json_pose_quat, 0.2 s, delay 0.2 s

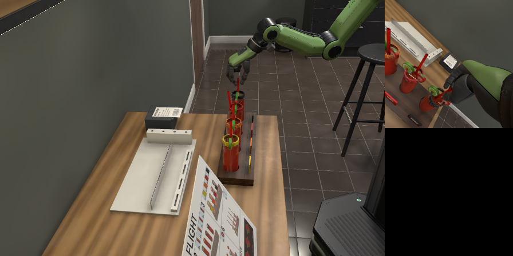R 591 -266 1043, -1 -4 -100, 96 -28 0, 9, tips 15 34 125, 24 59 125, 6 59 126, -10 40 66. Base. Camera 1083 879 1644, -21 -81 -55, -96 28 -6
{"arm": {"position": [0.591, -0.266, 1.043], "rotation": [0.015, 0.800, 0.599, -0.017], "gripper": 0.009, "thumb": [0.015, 0.034, 0.125], "index": [0.024, 0.059, 0.125], "middle": [0.006, 0.059, 0.126], "ring": [-0.010, 0.040, 0.066]}, "base": [0.000, 0.000, 0.000]}

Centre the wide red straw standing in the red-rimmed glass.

{"arm": {"position": [0.591, -0.267, 1.045], "rotation": [0.016, 0.801, 0.598, -0.018], "gripper": 0.027, "thumb": [0.015, 0.026, 0.124], "index": [0.024, 0.067, 0.125], "middle": [0.006, 0.067, 0.126]}}
